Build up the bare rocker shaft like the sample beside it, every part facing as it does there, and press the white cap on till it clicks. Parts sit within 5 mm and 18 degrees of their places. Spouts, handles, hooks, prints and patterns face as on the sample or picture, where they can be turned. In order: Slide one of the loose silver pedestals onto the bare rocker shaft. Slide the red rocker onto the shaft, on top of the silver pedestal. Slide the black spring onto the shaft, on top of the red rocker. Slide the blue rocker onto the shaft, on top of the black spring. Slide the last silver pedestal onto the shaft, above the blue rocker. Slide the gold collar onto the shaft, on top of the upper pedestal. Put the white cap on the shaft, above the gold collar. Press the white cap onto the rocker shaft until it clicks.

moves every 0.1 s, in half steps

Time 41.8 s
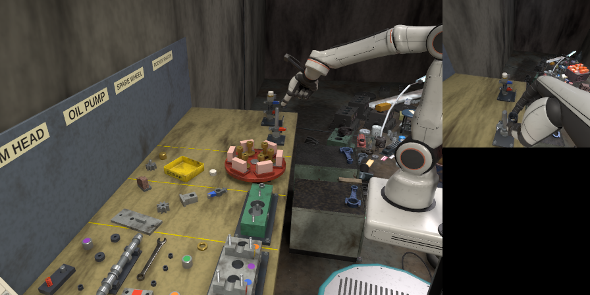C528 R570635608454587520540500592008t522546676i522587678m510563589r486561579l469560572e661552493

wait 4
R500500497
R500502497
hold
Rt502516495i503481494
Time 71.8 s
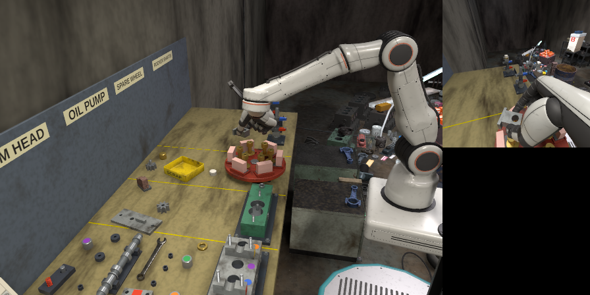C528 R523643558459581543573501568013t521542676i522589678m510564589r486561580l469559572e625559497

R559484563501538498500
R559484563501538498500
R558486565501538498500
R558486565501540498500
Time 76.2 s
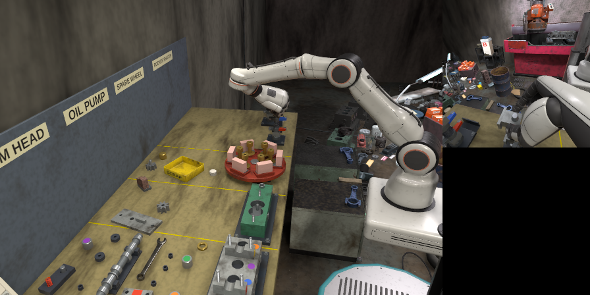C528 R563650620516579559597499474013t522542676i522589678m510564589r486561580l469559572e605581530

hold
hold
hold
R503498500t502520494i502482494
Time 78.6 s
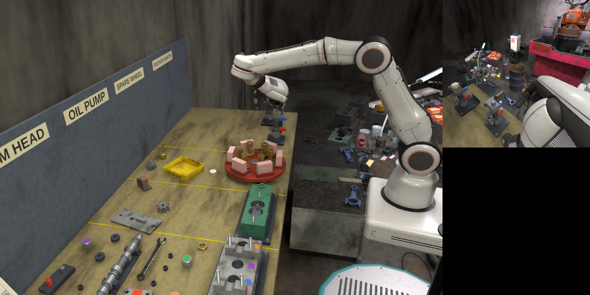C528 R549632588493586551599499516040t522523674i522606668m509562605r486557594l470555585e618564510

R464504404488468498500i501497491
R461510404488468498500i500499496
R461510407490468497500t501507494i500496499
R461514407490466497500t501503495i501499499
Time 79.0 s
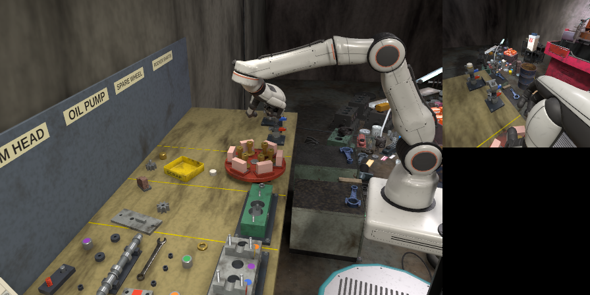C528 R540634567484589542592499539030t523530659i523601657m509562605r486557594l470555585e622561502

R461516407490466497500t502501496
R461518407490466497500t500499499i500502500
R461518407490466494500t500499500
R461520409491468495500t499500500
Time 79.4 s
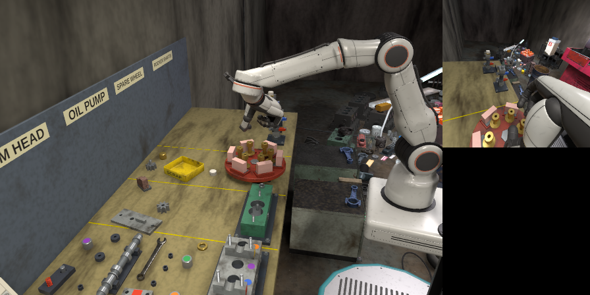C528 R531638546478593531579498561028t523532655i524601657m509562605r486557594l470555585e623560496

R460522408491466495500
R460524408491466495500
R460524408491466492500
R458526407491466492500
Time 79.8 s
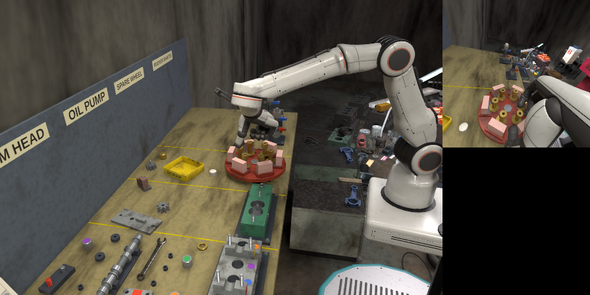C528 R521644525477595520561498579028t523532655i523601657m509562605r486557594l470555585e620561491

R459526410492466494500
R460526411494466495500
R459526413495466493500
R457528411494466492500
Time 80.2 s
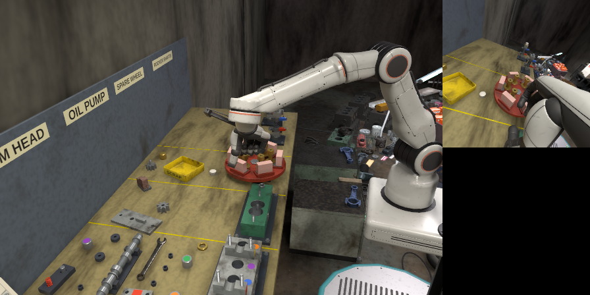C528 R512650504480597511539498592028t523532655i523601657m509562605r486557594l470555585e615564485

R459530410494466492500
R459530410495466493500
R457530411496466492500
R456534410496466492500
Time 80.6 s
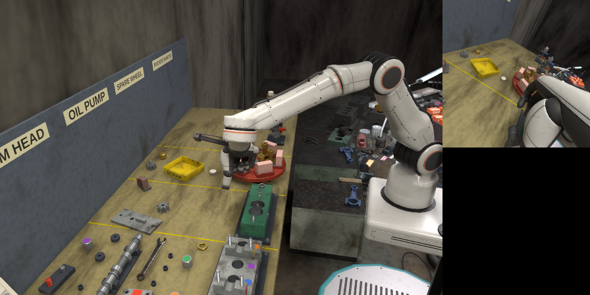C528 R503658483486599504515498599028t523532655i523601657m509562605r486557594l470555585e608570478

R457534411498466493500
R459536410498466493500
R457536411498466493500
R457540411498466493500
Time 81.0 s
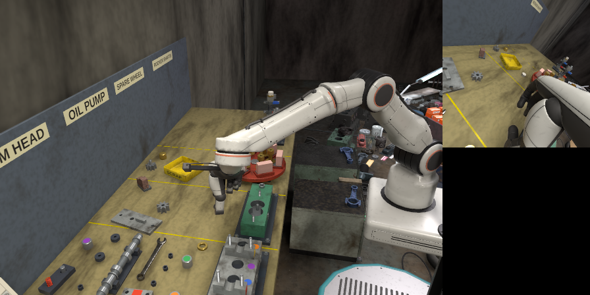C528 R493666463493600501490499599028t523532655i523601657m509562605r486557594l470555585e600580469

R459542415499468492500
R464540425500470494500
R468536439500474497500
R478524458498482499500
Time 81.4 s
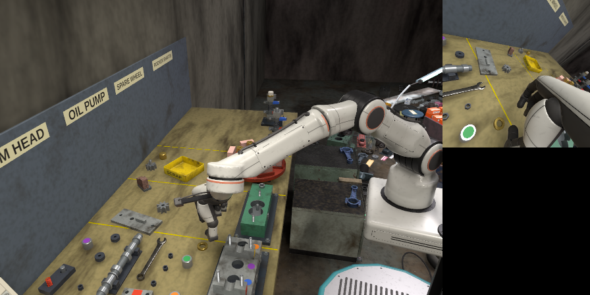C528 R486675446500600501468499595028t523532655i523601657m509562605r486557594l470555585e593591461

R487514476498490499500
R492504491
R498498499499498502500
hold
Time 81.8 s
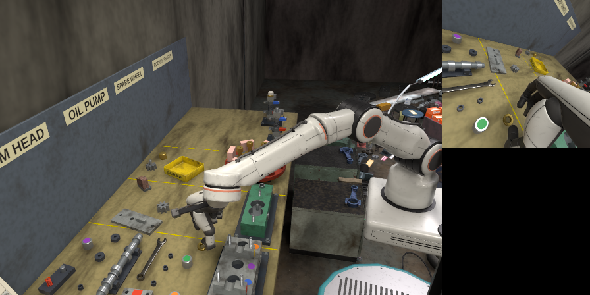C528 R484677443501600501463500593028t523532655i523601657m509562605r486557594l470555585e592595460

hold
hold
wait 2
R502496504
hold
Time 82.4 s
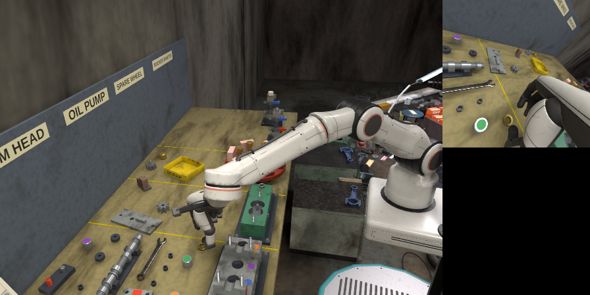C528 R484677443500600500463500593028t523532655i523601657m509562605r486557594l470555585e592594460

hold
hold
R503508503t501503500
R502520504t501507499i501496499m500500499r500500499l500500499
R500536506t500503500i500498500m500501500r500500501l501500500
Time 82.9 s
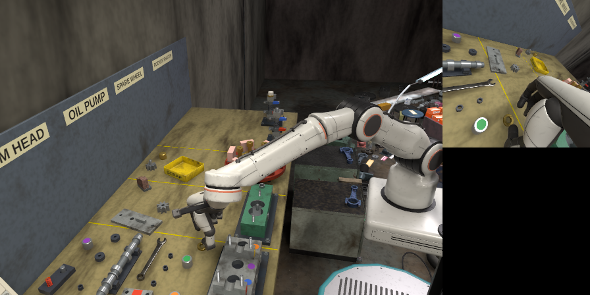C528 R484679444500600500463500593025t524535655i524600656m509562605r486557593l470555585e592595460

R500542506t500504499i500497499m500500499r500501500
R502540504t501507498i501493498m500500496r500501497l500501497
R502532504t500499500i500499500m500500501r499500500l500500501
R502520501m500500502r500500501l500500501
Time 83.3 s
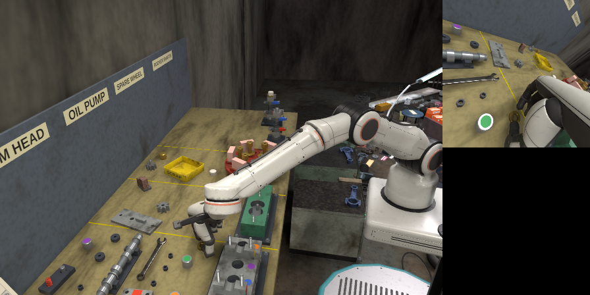C528 R483688444501600500463500593016t524541653i524594655m509562603r486557592l470556583e590597460

R502512501
R503506500
hold
hold
Rt500506500i500496501
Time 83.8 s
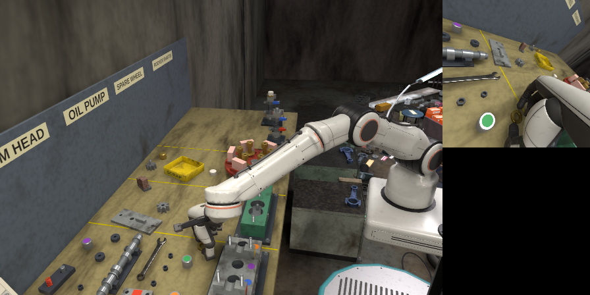C528 R483690444500600500463500593022t524536654i524597655m509562606r486557594l470556585e590598460

hold
hold
Rt501502500i501496501
Ri500496501
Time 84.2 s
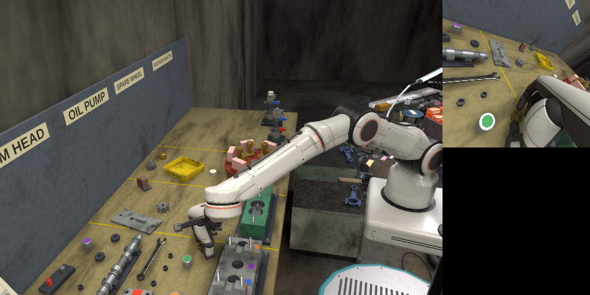C528 R483690444500600500463499593015t524542654i524594656m509562606r486557594l470556585e590598460

Ri500496501
Rt500502500i500501501
Rt500501499i500498499m500500499
Rt501509496i502490496m500500496r500500496l500500497
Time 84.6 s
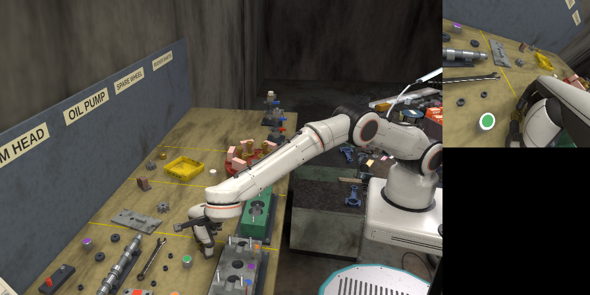C528 R483690444500600500463499593012t525543654i525591655m509562605r486557594l470556585e590598460

Rt502515493i503483493m500499495l501500496
Rt502517493i503483493m500500495r500500496l501501496
Rt502518493i503482493m500500495r500500496l501501496
Rt502519492m500500496r500500496
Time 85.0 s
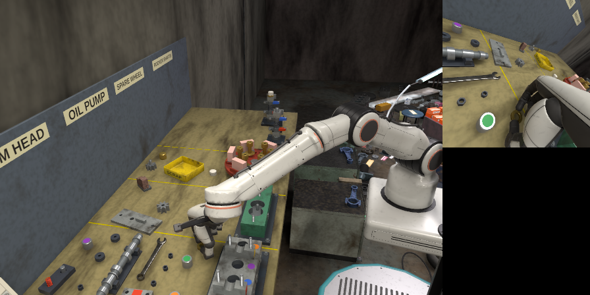C528 R483690444500600500463500593011t525543654i525590656m509562598r486557588l470557579e590598460

R504502501i503482492m500500496r500500496l501501497
Rm500500496r499501496l500501497
R504502501
R504498501m500500496r500501496l500501497
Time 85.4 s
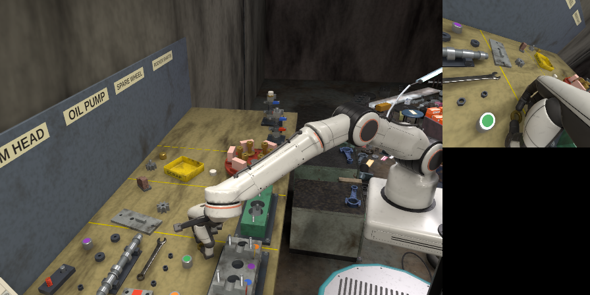C528 R483690444500600500463500593011t525543654i525590656m509562594r486558584l470558576e590598460

R504494501
R504490501m500501497r500501497l500501497
R503476503
R503458503m500502498r499502498
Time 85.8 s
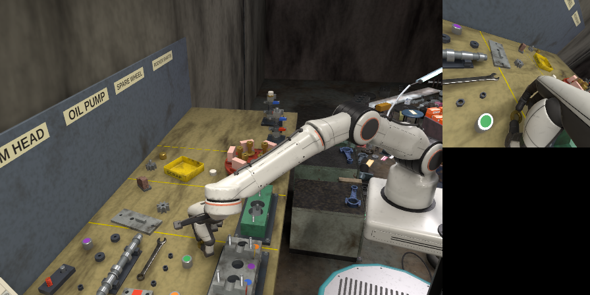C528 R483687444500600500463500593012t525543655i525589656m509563590r486559581l469559573e590597460

R508442512
R515430529
R527428552
R537432571
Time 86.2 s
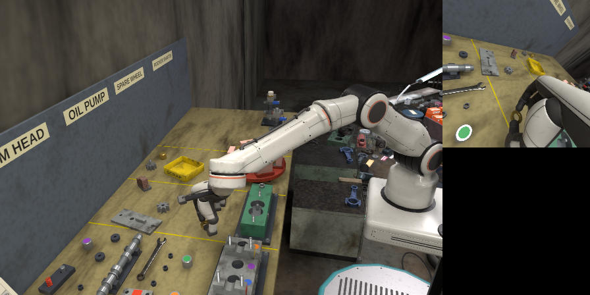C528 R486674450500600500463500593012t525543655i525589656m509564589r486560580l469559573e596587464

R543442582500500500500
R549452591
R550466595
R549474597
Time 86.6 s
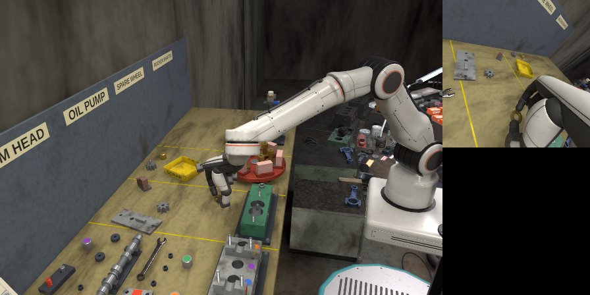C528 R496664469499600499463500593012t525543655i525589656m509564589r486560580l469559573e607571475

R549478600
R551480601
R552482599
R551482598
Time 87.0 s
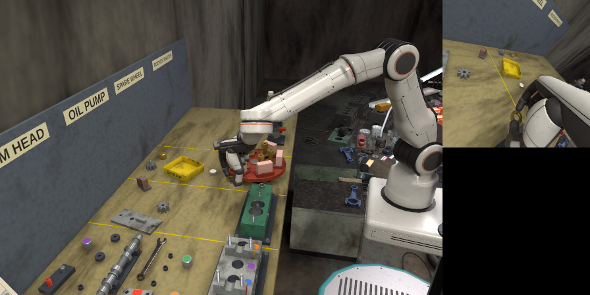C528 R508660493500600499463501593012t525543655i525589656m509564589r486560580l469559573e620562485

R548484598
R549484600
R552484599
R551482598
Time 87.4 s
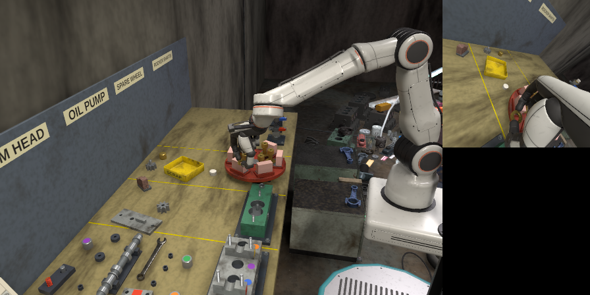C528 R517657512500600499463501593012t525543655i525589656m509564589r486560580l469559573e632556492

R549482600
R549484600
R551484601
R549482600
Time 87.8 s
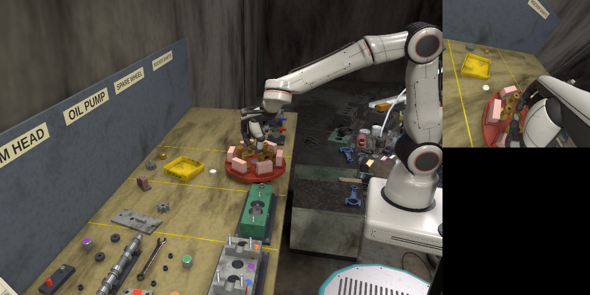C528 R528654534500600499463501593012t525543655i525589656m509564589r486560580l469559573e642554496

R549482600
R551484601
R551484598
R549482600
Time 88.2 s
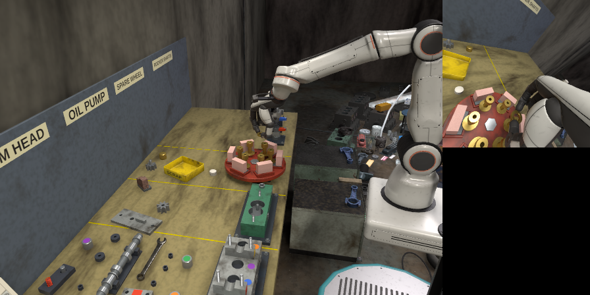C528 R540650558500600499463501593012t525543655i525589656m509564589r486560580l469559573e649553498

R549482600
R549484600
R548482598504500501500
R548482598
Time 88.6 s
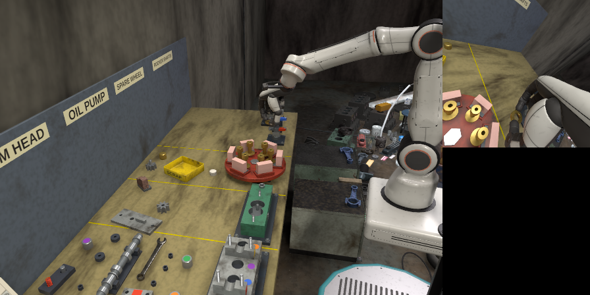C528 R550647580500600499462501593012t525543655i525589656m509564589r486560580l469559573e652552499

R548482598
R549484600
R549484597
R548482598503502500500
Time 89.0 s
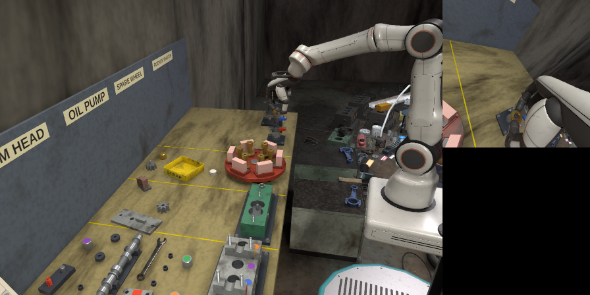C528 R561644601499600499462501593012t525543655i525589656m509564589r486560580l469559573e651553502

R544482593
R542486583
R532490564
R520492538
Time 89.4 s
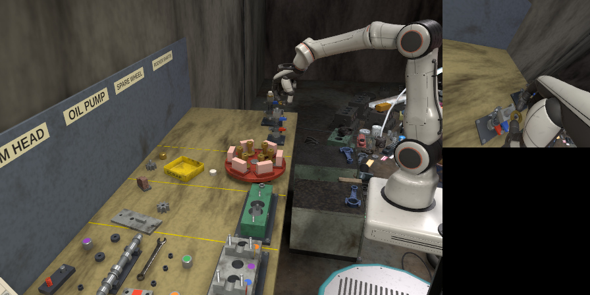C528 R569641618499600499463501593012t525543655i525589656m509564589r486560580l469559573e648554509

R510494519
hold
R502498501
R501498498
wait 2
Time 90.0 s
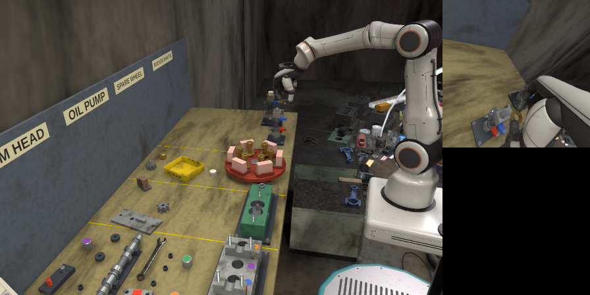C528 R570641620499600500463500593012t525543655i525589656m509564589r486560580l469559573e648554510

hold
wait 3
R501500496
hold
hold
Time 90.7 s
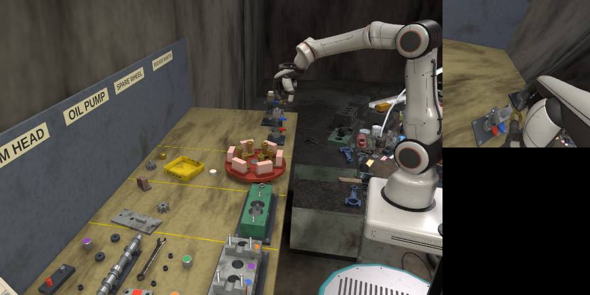C528 R570641619499600500463500593012t525543655i525589656m509564589r486560580l469559573e648554509

hold
R493504499499500502500
R482510500497500503500
R476516501496500505500
R474516499498500506500
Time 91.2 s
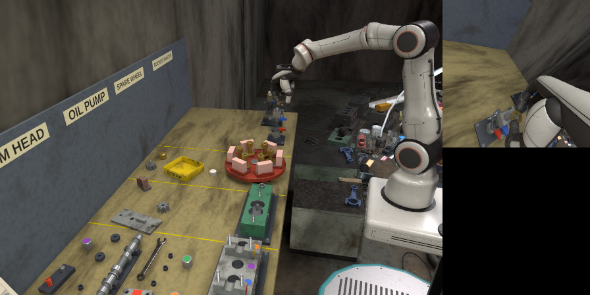C528 R566643619498600498463501593012t525543655i525589656m509564589r486560580l469559573e646555512

R483516499499500504500
R493514499
R498510499499500502500
R501510498
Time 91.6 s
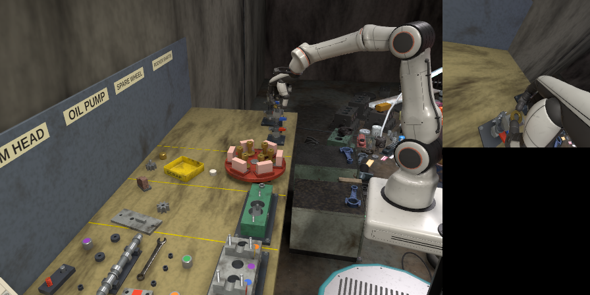C528 R563647619496600497463501593012t525543655i525589656m509564589r486560580l469559573e645555513

R501514498
R501518498
R501518498
R501516498
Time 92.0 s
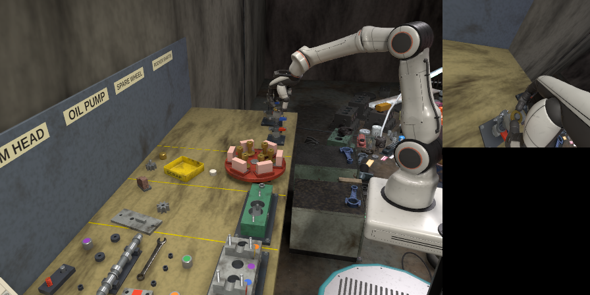C528 R563650619496600497463501593012t524543655i525590656m509564589r486560580l469559573e644556514

hold
hold
R500498497
hold
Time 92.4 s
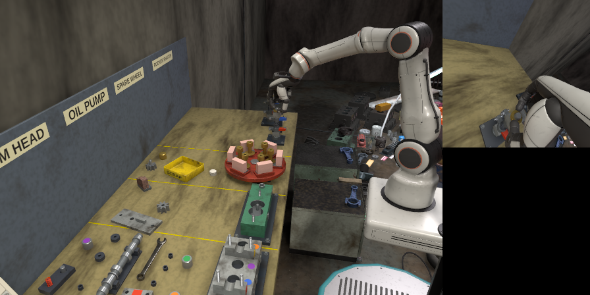C528 R563651619496600497463501593012t524543655i525590656m509564589r486560580l469559573e644556514

Rt501515493i502487494r500501499
R501500498t501505498i501495498
R501502498t500499500i500501500r500499500
R501502498t500498500r500499500
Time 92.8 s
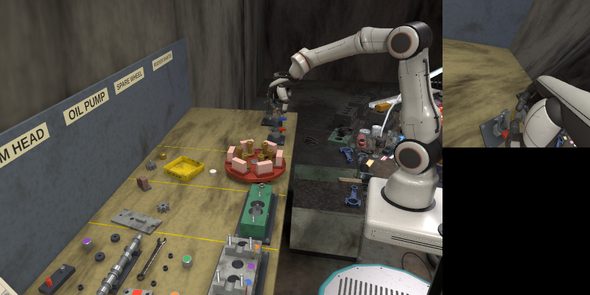C528 R563652619496600497463501593012t525543655i525590656m509564589r486560579l469559572e644556514

Rt500497500i500502500
Rt500497500i500503500
Rt499494500i499506500m500499502r500500502l500499502
Rt500499500i500502500m500499508r500497504
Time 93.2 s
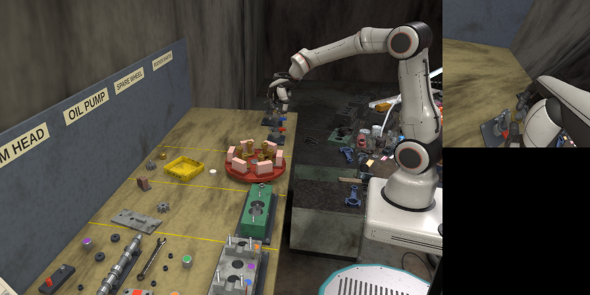C528 R563652619496600497463501593018t524539655i525594656m509564590r486559580l469559573e644556514

R501486498t499495500i499505500m500497511r500498508l501498507
R501470498i499504500m500498510r500499506l501499505
R498454496500494500500m500500508r500500504
R494446492501488498500t500498500r500500503l501498504
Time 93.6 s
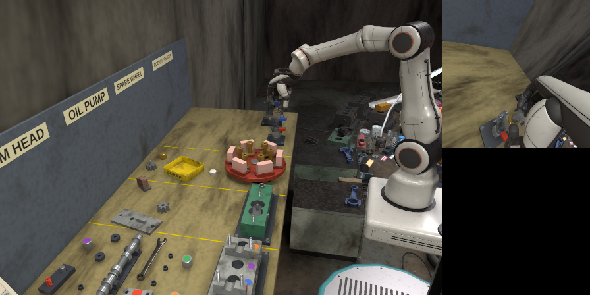C528 R563646619496600497461501592024t523535654i524599656m509561602r486557588l469557579e645555513

R486444486501478498500m500501503r500500503l501498504
R477446478501468498500r500500503l501498504
R471456473501464498500m500500501r500500503l500500503
R466466469501464498500r500500503
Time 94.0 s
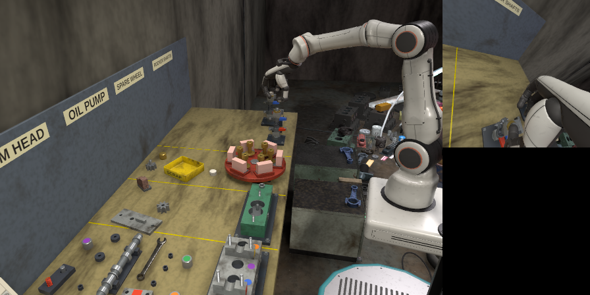C528 R558635615498600498443500582026t523534654i524599656m509562605r486557592l470555583e646555512

R462474465501462498500
R460482461501462498500
R460490461500462500500
R457496458500462500500
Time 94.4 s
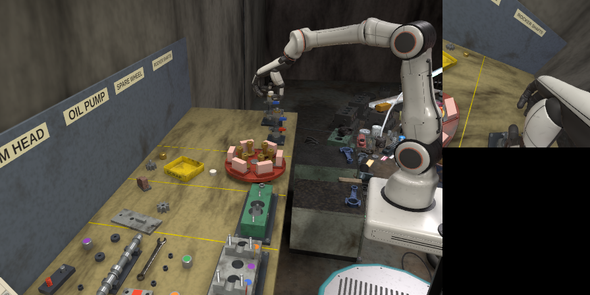C528 R551631608500600499424500565026t524534655i524599656m509562605r486557593l470555585e645555512

R456500460500464500500
R457506458500464500500
R457510458500462500500
R457512458501462498500
